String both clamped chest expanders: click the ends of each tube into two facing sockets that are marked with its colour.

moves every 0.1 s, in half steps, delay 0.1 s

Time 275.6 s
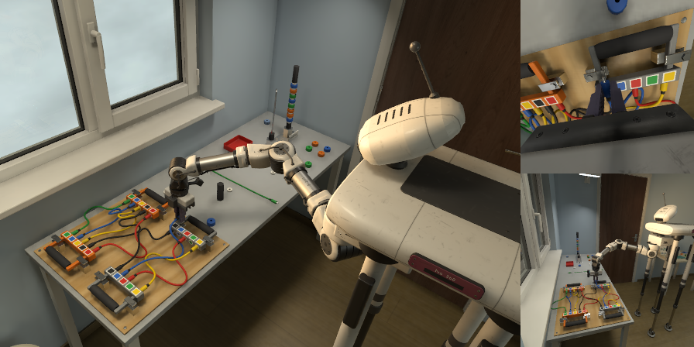C537 R445770525498600497580500440012e535693530

R471538411
R482554446
R493554478500500500500
R500538498
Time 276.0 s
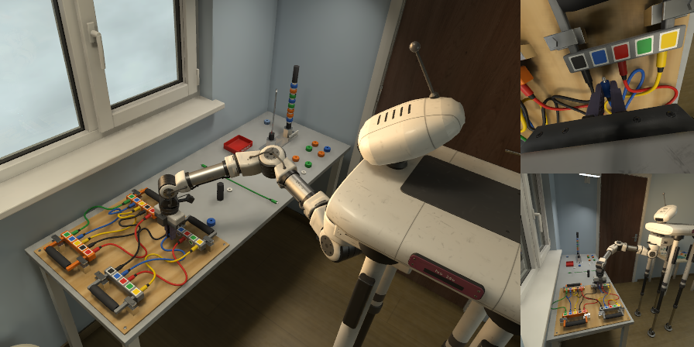C537 R440778511498600497580500440012e527695526

hold
hold
hold
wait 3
R504504507500500498500
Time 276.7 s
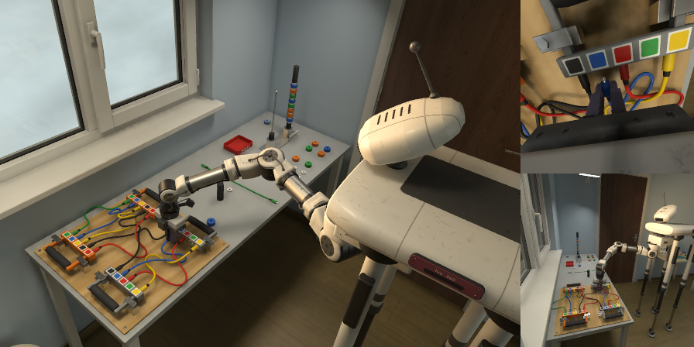C537 R440781511498600497580500440012e527697526

R510510517
R512510519502500499500
R512504517e510508509
R510500517502500499500e509504506
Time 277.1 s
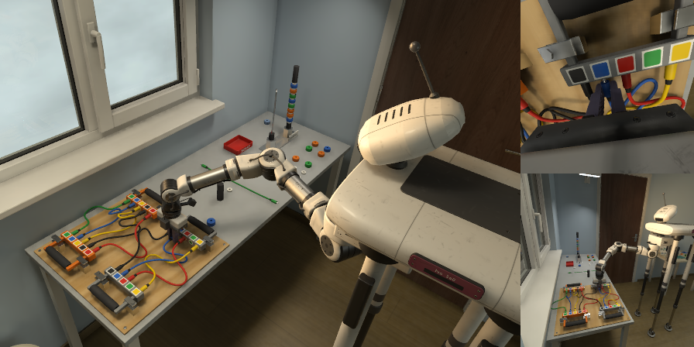C537 R442783513499600498580500440012e528697526

R513498524
R511498523
hold
hold
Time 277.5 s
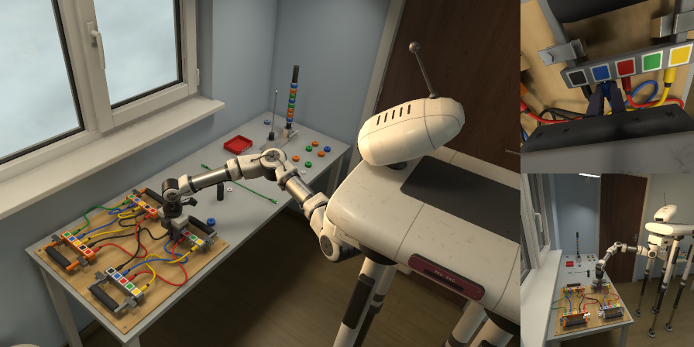C537 R442783514498600497580500440012e529698527

R514500526507500497500
R519500535507500496500
R523500542
R526500547508504494500
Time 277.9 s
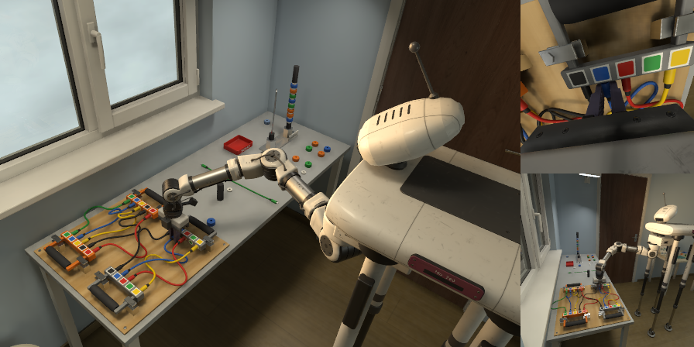C537 R443783514498600497581500441012e529698527

R526502547
R520500539
R516500530507502496500
R508500518505502497500
R503500507504502499500
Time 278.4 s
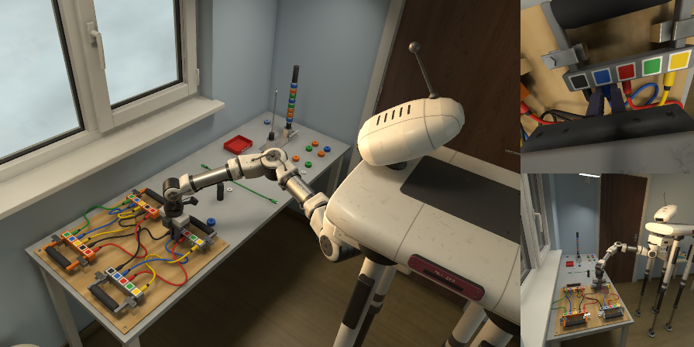C537 R443783515499600497580500441012e530698528

R498498500502502499500
R498498500
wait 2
R500498500502500500510
R498498500502500500509
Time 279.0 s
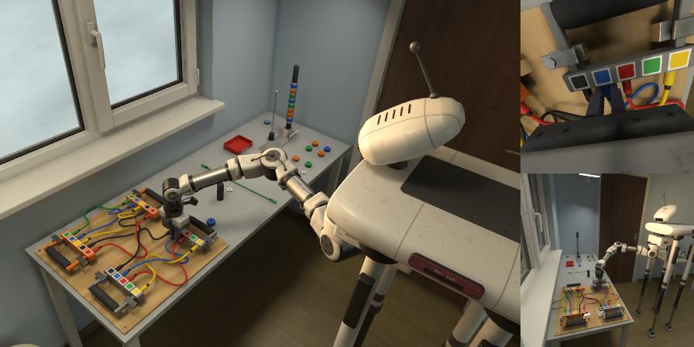C537 R443783515499600498580499440012e529698528

hold
hold
hold
hold
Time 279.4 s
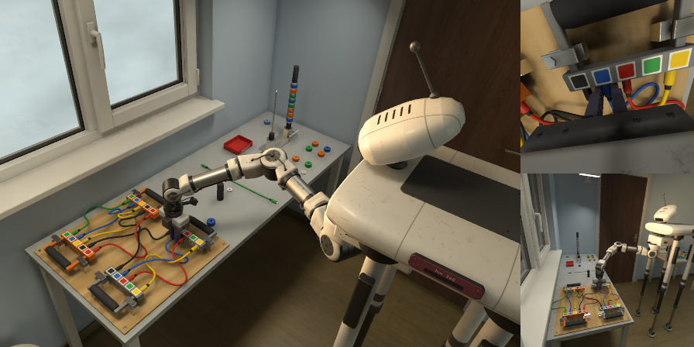C537 R443783515499600498580500440021e529698527

hold
hold
R502478500
R505456503500498500503
R523432518500490500500
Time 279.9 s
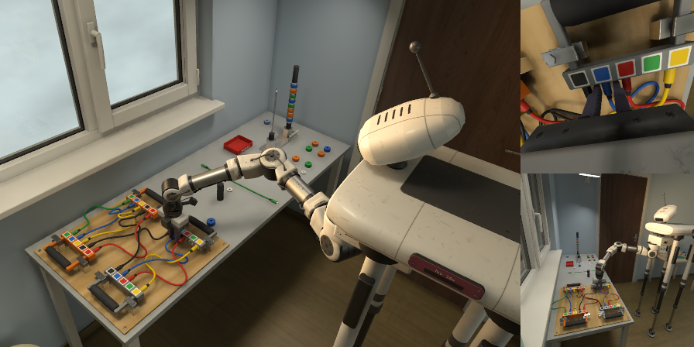C537 R443782514499600499580500440021e529697527

R547428538500478500500
R577450559498462500500
R596480572498452500500
R607498580500448498500
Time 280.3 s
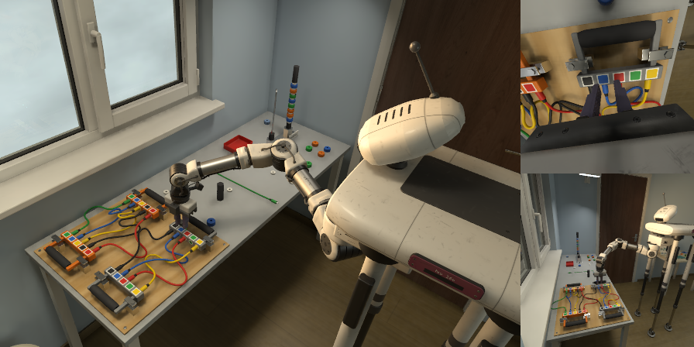C537 R454769523499600499590500456024e545689534

R607500580500448498500
R607502580500446498500
R607506580500446498500
R607510580500446500500
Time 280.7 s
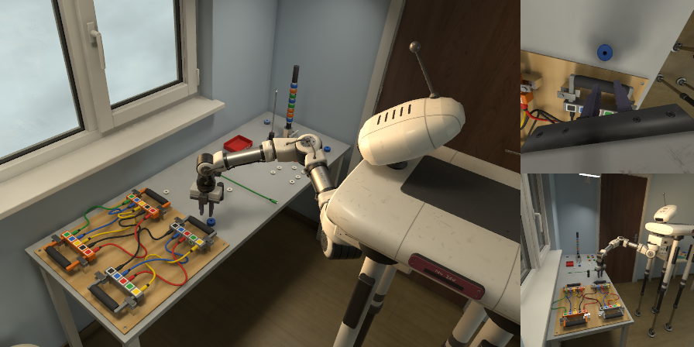C537 R473769537500600499599500487024e560688538

R607514580500448500500
R607518578500448498500
R605518578500446498500
R605518578500446500500e585522495
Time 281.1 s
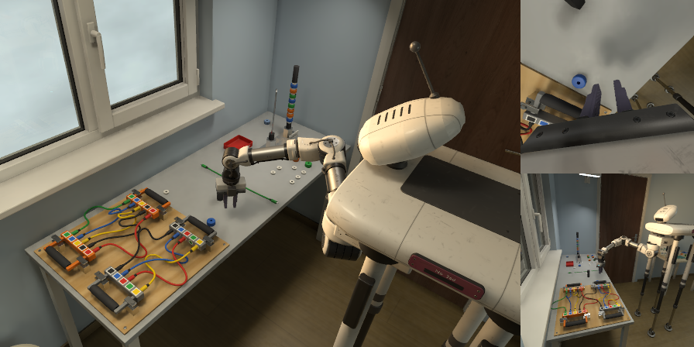C537 R494771553500600500597500523024e580690540

R605518580500446500500
R605520580500446500500
R605518580500446500500
R603518577500448500500
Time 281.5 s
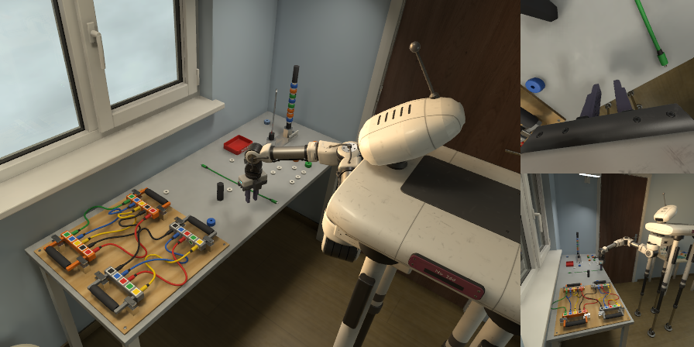C537 R515775569500600500582500558024e597694538

R598516572500452500500
R579514557500460498500
R556508540500472500500
R526504520500484500500
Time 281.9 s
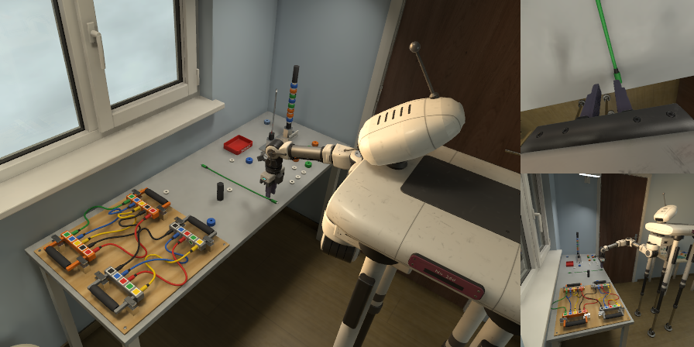C537 R534778583500600500559500581024e607697535

R510502509
hold
hold
hold
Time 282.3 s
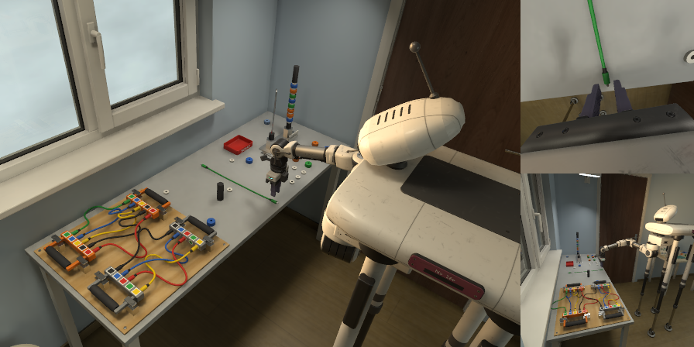C537 R538779586500600500553500585024e609698535

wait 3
R498512500500502500500
R497528497500506500500
R497546497500506500500
R498552500500506500500
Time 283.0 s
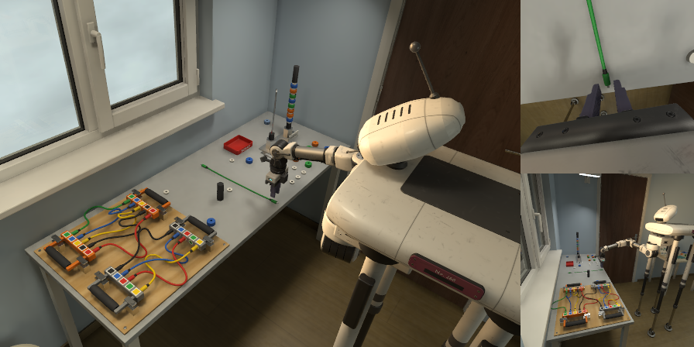C537 R537782586500600500555500583024e608700535

R500550500
R500538500
R500522500
hold
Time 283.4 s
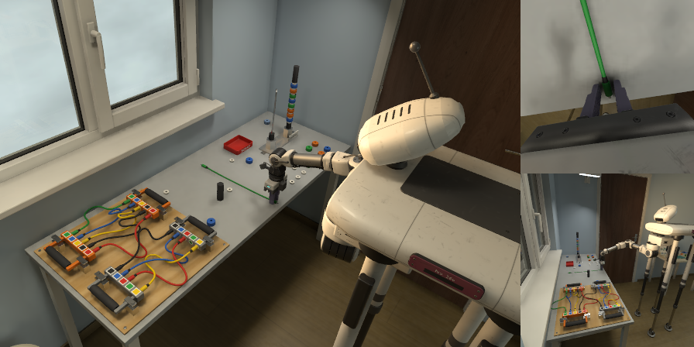C537 R537791586500600500557501582024e607704536

R500504500
hold
hold
R500504500500500500476
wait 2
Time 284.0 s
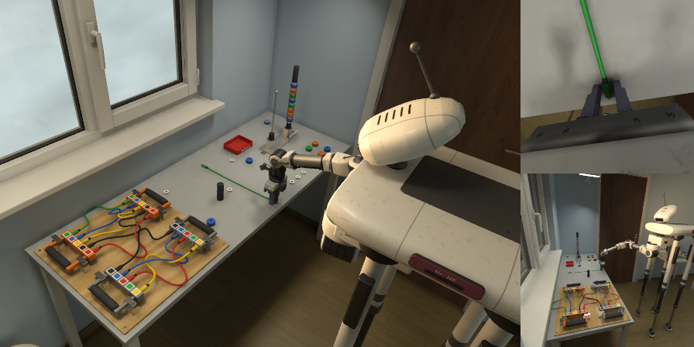C537 R537791586499600500557501582024e607704536

hold
hold
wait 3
R498480501
R495450503
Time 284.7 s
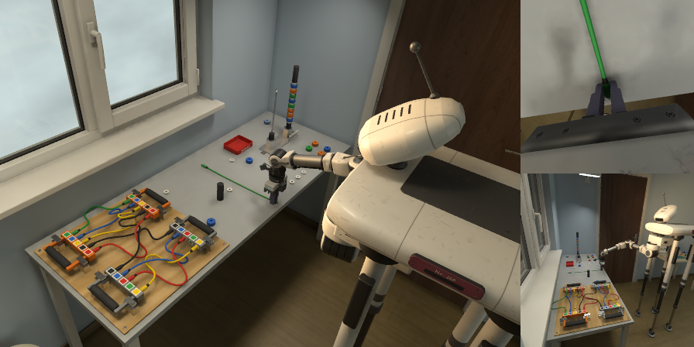C537 R537790586499600500557501582012e607704536

R492404506
R490376506
R488358507
R486358507
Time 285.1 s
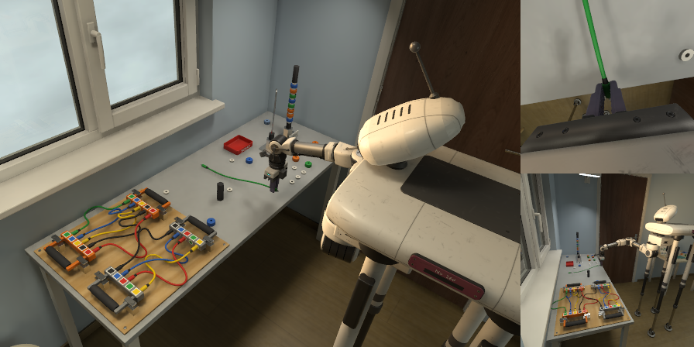C537 R535768587500600500557500582012e607692535

R486356507
R488356507
R488356507
R488356507
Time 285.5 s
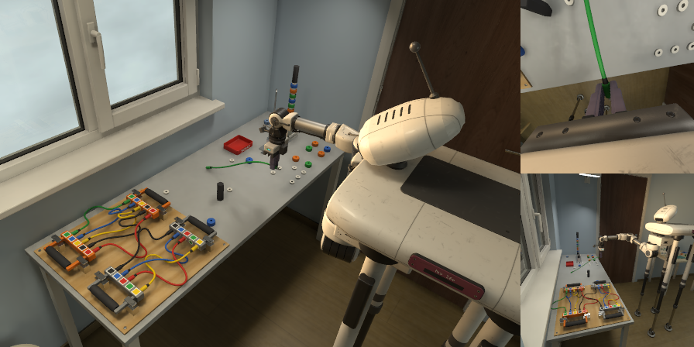C537 R533742588500600500557500582012e605682533

R488358507
R487358503500502500500
R484362488500508500500
R480374464498518500500e474448482
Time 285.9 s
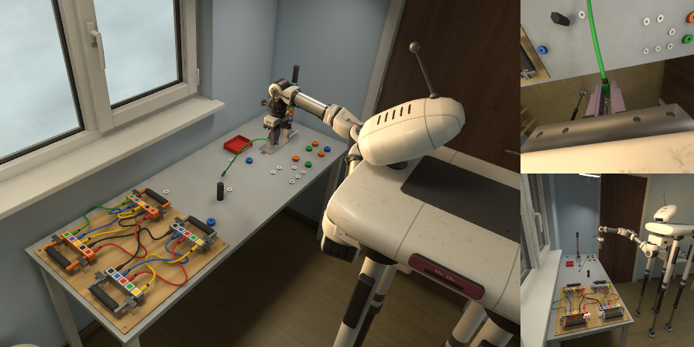C537 R530710589500600500559500581012e597667530

R475412424497534497500e499476487
R471452388495548495500e519502496
R470482366493556494500e531516499
R469494359493558494500e527512498
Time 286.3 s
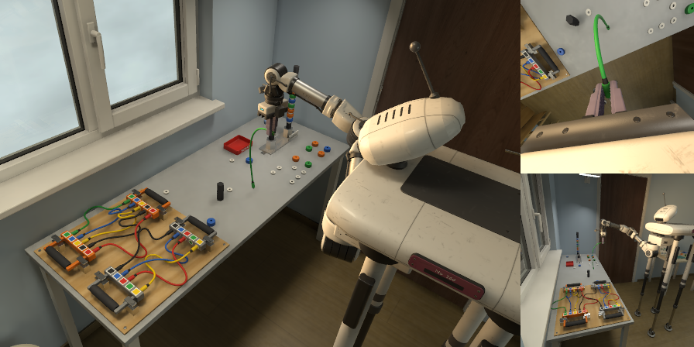C537 R526698573502600498576500565012e597664528

R466500356493560496500e516510500
R457502360493562496500e501510504
R438502370490562498500e475506511
R416502386490562498500e451488507
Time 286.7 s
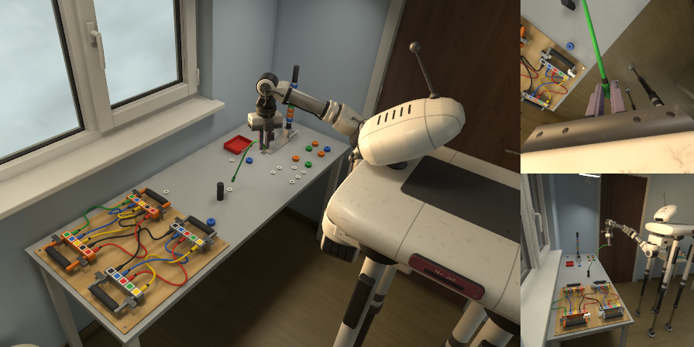C537 R518697545502600493596500528012e600665528

R390502409490560500500e424484509
R373502429492558500500e400494514
R363502443493554503500e386506514
R362502449493554503500e383512510
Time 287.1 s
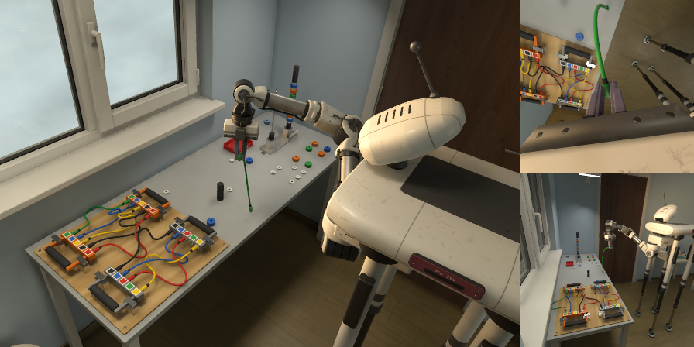C537 R496697527499599486599499487012e586663530

R362502449493554503500e383514501
R362502449495552505500e380522497
R366506442493546504500
R374508434490536508500
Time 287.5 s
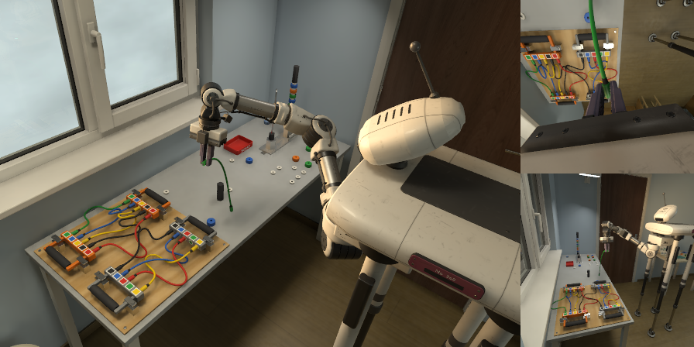C537 R465697516491598483587499450012e556667530

R389512421488524509500
R402520409487514513500
R414532404485508513500
R422540402485502513500
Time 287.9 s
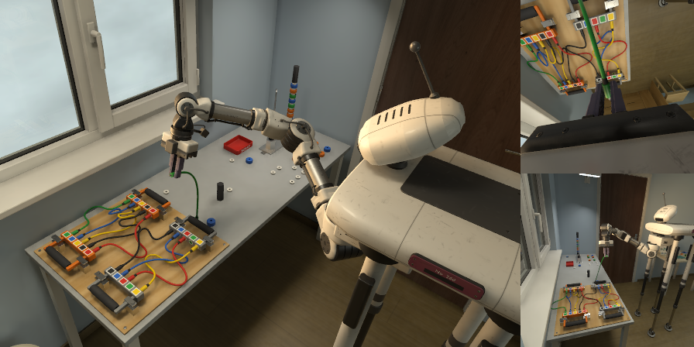C537 R447700501483596476580500440012e544668526

R432556406485500513500
R438568412485500513500
R447584420487500511500
R453596427492500508500
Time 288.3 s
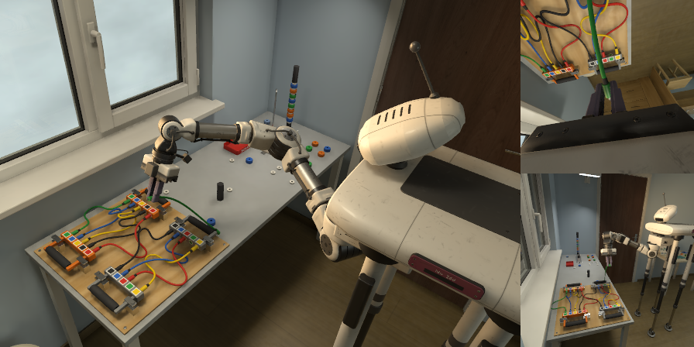C537 R433711482475591466580499439012e534675524

R463606440
R471612450
R480618461504500499500
R487622468510500494500
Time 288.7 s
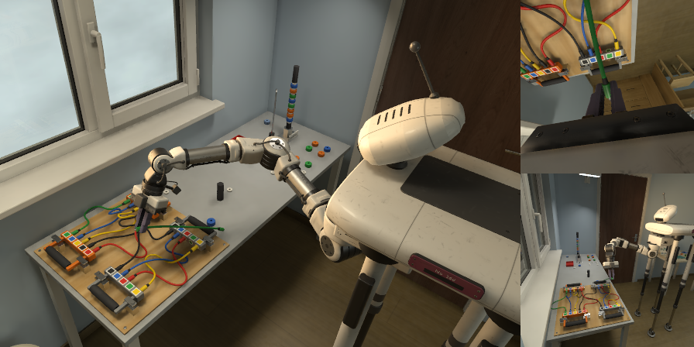C537 R426733470473589464580500439012e527684523

R492624473518500486500
R496622481527500480500
R500612490537500474500
R505598497542500471500
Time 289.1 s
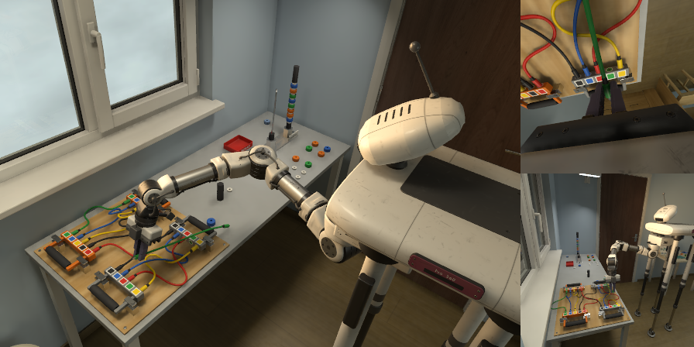C537 R425760465486597480580500440012e514690514

R504576499537500474500
R504554501527500480500
R502528500515500489500
hold
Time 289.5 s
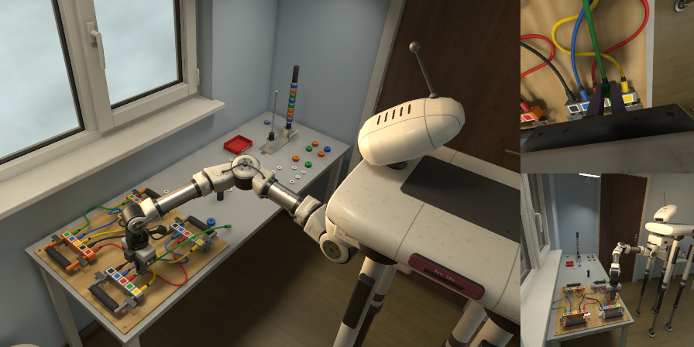C537 R426772465500600499580500440012e505692504

hold
hold
hold
hold
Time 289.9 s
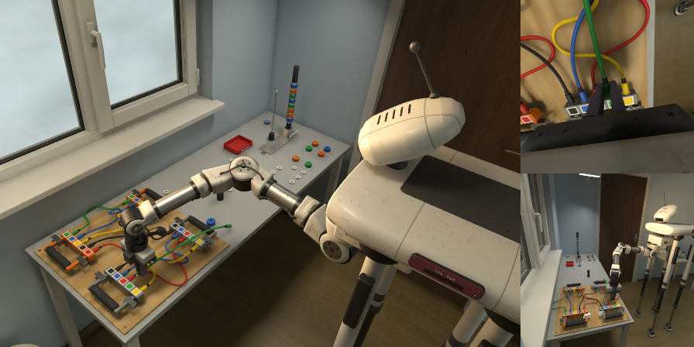C537 R426772465500600500580500440012e504692503

hold
hold
R500522500
R500542498
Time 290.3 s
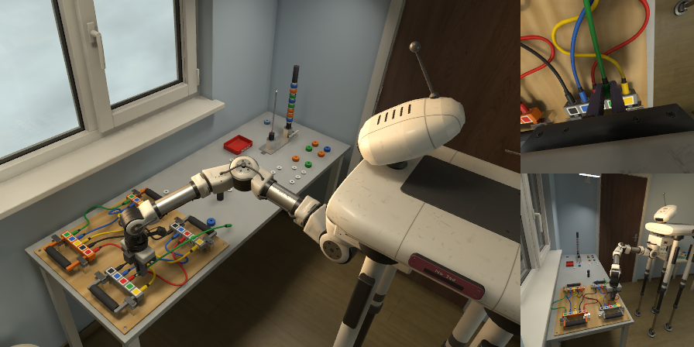C537 R426773465500600500580500440012e504692503

R496550491
R491538484
R490522481
R488508483
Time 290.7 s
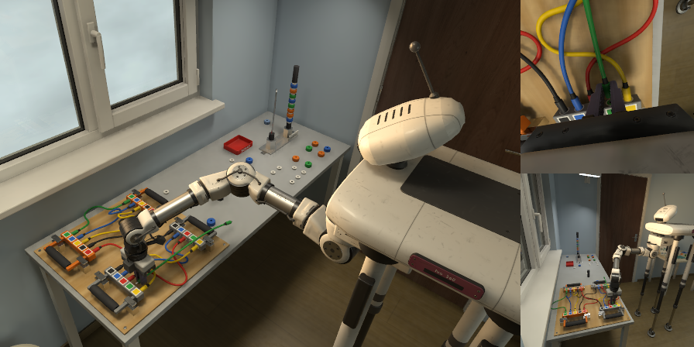C537 R424782462500600500580500440012e501697500

R485500478500500502500
R486500472497500503500
R481500465495500505500
R479502458
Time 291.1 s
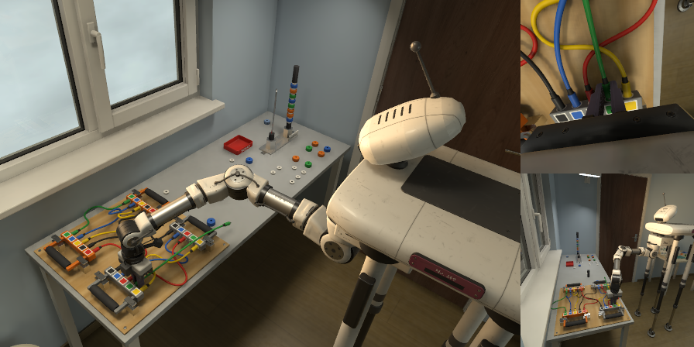C537 R423781461500600501579500439012e500698499

R481502459
R482502463492498506500
R490502479493498504500
R496502489495498503500
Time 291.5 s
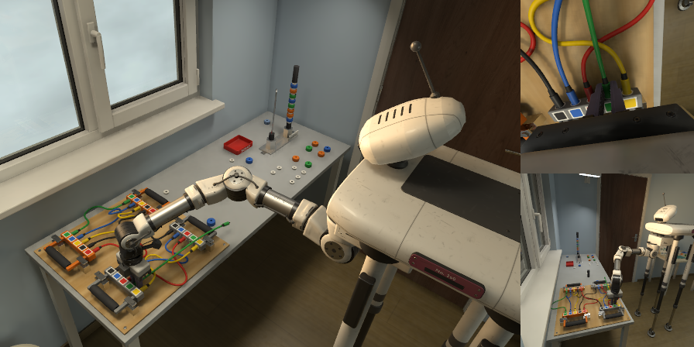C537 R422781460500600501579501439012e499698497

R500500498
R505500505498498500500
R505500505
hold
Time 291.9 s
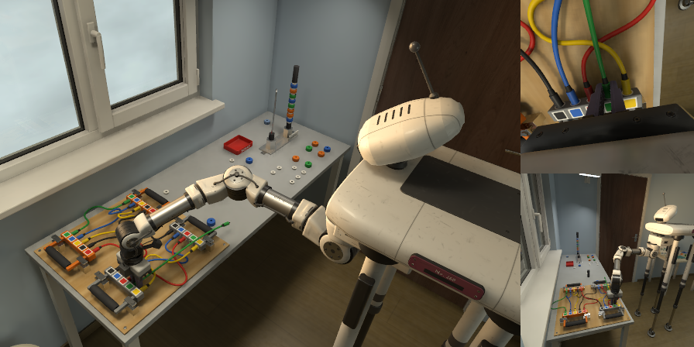C537 R422782460500600500580501440012e500697498

hold
R500500500500500500500 B500500500
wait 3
R500500500500500500510
R500500500500500500509
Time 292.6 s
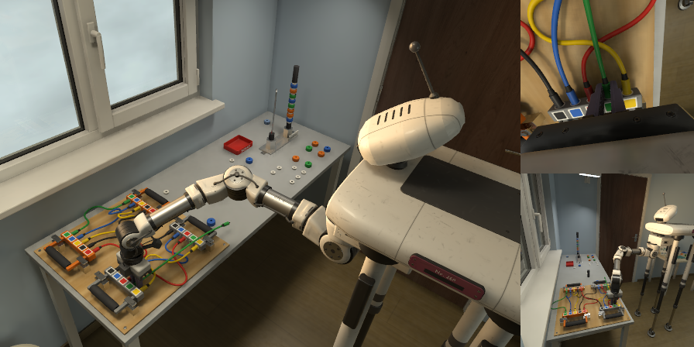C537 R422782460500600500580500440012e500698498

hold
hold
hold
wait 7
R503476503
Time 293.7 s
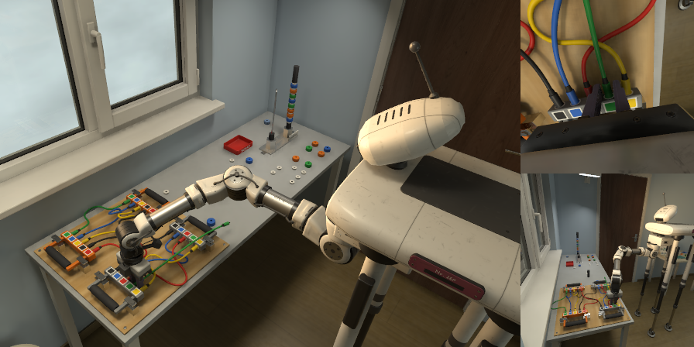C537 R422782460500600500580500440021e500698498

R508452508500500500513
R523422524
R541412543498500501500
R563422566495498503500
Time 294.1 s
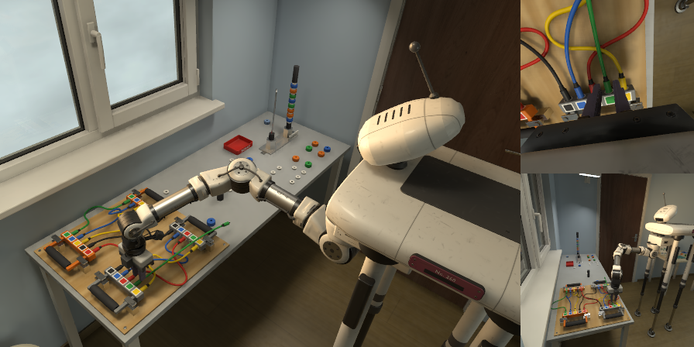C537 R425771463499600500580501440021e502692501

R581446585493498503500
R591468593493498503500
R592480597493498503500
R594492598493496503500
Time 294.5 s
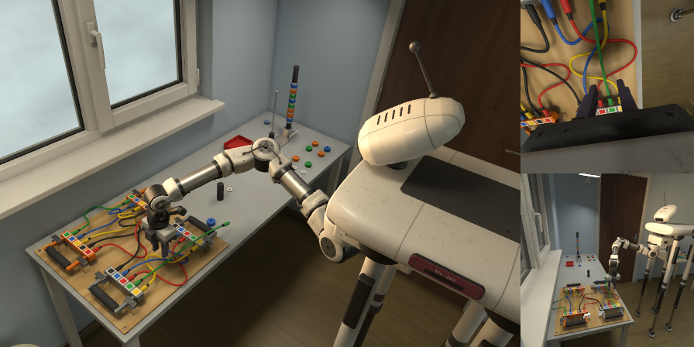C537 R444760482496600496581501441034e526681521

R596498598493496504500
R597506596493498504500e623506562
R597512596493498504500
R595518596491496502500
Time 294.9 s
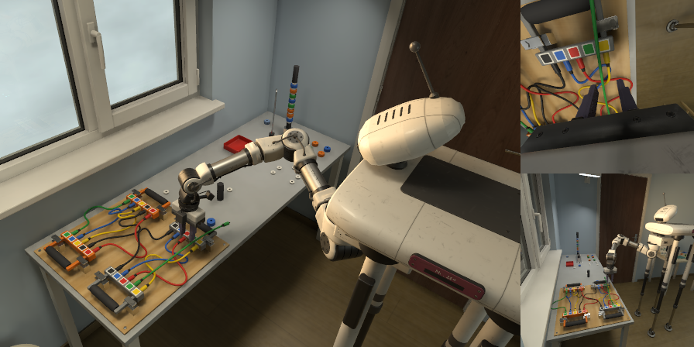C537 R463760501492599491582501443034e551681534

R595522596493496503500
R593524594493498503500
R588526588493498503500
R571522572495498503500
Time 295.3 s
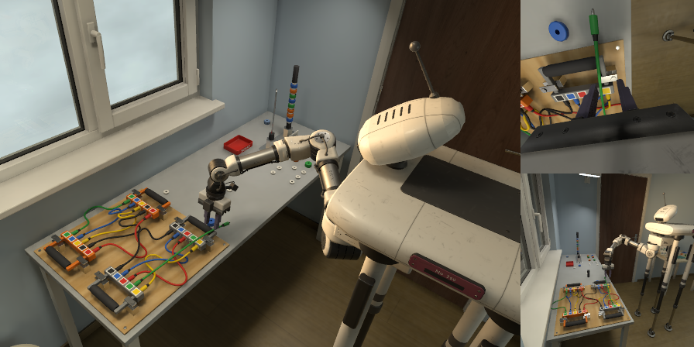C537 R479764518490599486583500444034e568684538

R550516551498498501500
R525508524
R508502508
hold
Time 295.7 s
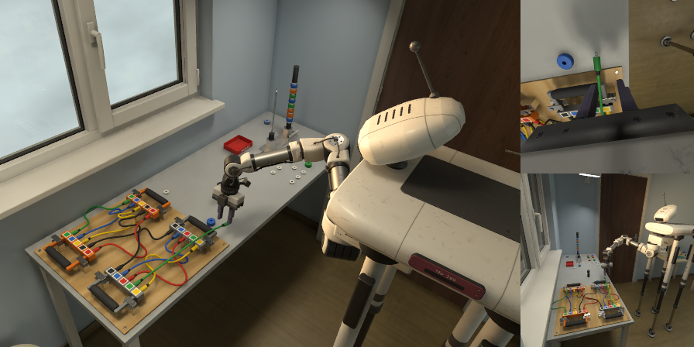C537 R488767526489598484584500445034e581687539

hold
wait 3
R508500492500506500500
R517500481500512500500
R528500468500520500500
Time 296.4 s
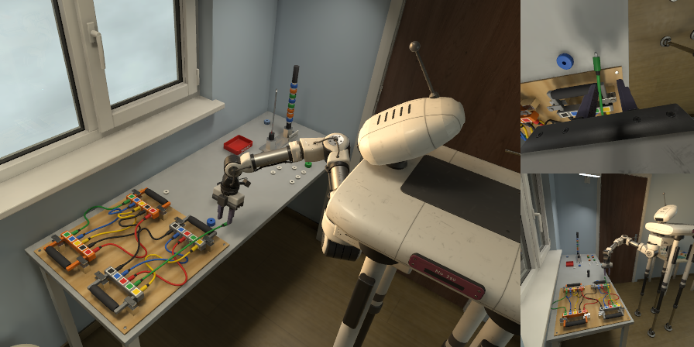C537 R489767525489598485582500443034e583685538

R534500459500524500500
R531500462500522500500e532488493
R525500471500518500500e524496495
R512500484e515496497
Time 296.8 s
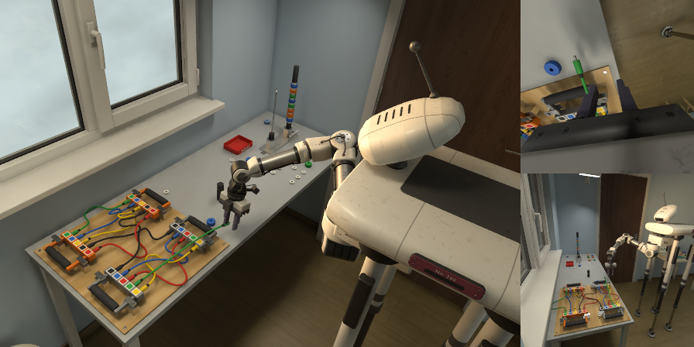C537 R495767519487598487574500433034e587682537

hold
hold
hold
hold
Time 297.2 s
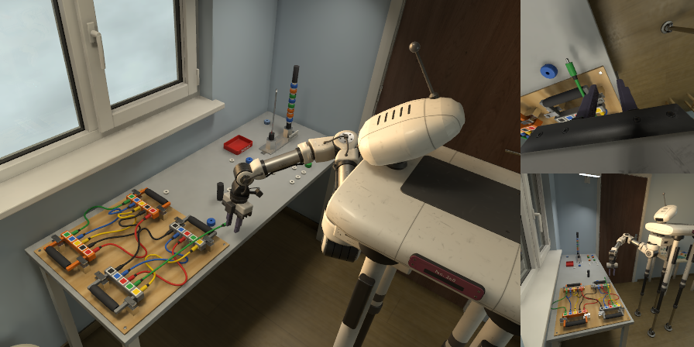C537 R496767517487598487571500430034e589682537

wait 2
R494508515
R488514534
R477524556
R472530569500502500500
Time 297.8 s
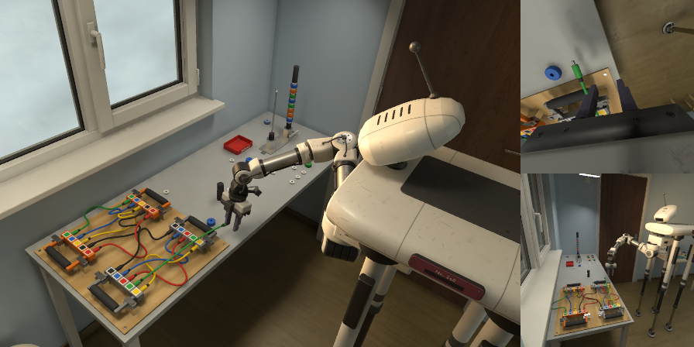C537 R494769523487598487571500430034e587685538

R470540567
R474548551
R483548527
R490540506
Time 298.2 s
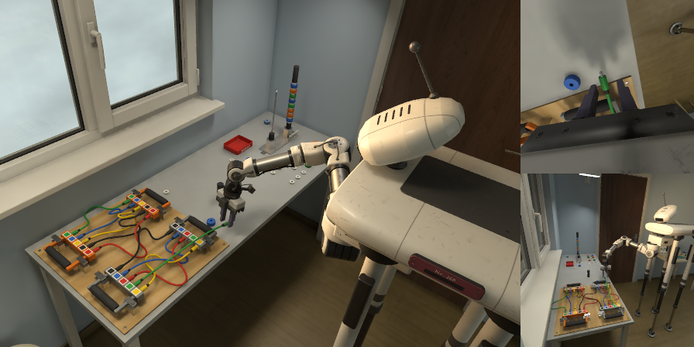C537 R489777533487598487571500429034e583690539

R497524497
hold
hold
hold
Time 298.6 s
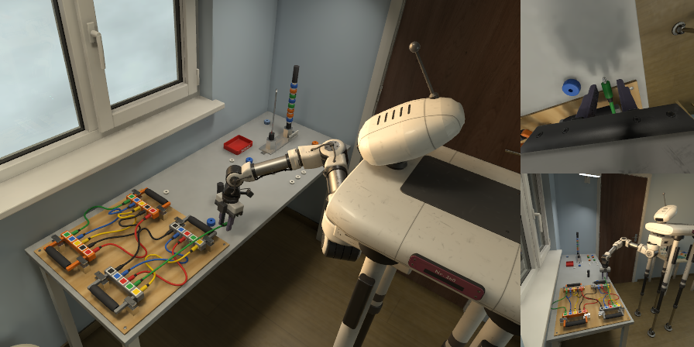C537 R488781533486598487570500429034e581693540

hold
hold
hold
R500500500500500500466
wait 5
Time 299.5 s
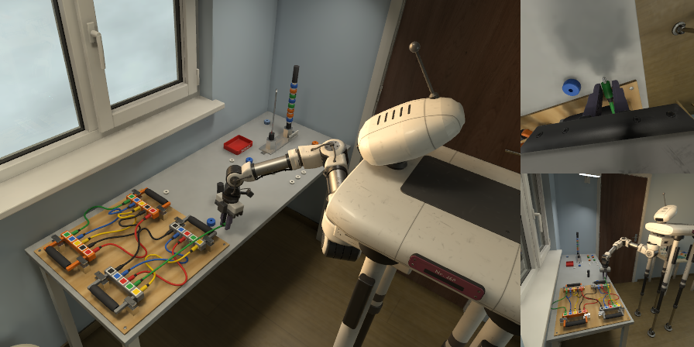C537 R488781533486598487570500429013e581693540

hold
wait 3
R497490497503496495500
R491476494511492490500
R484460488518486484500
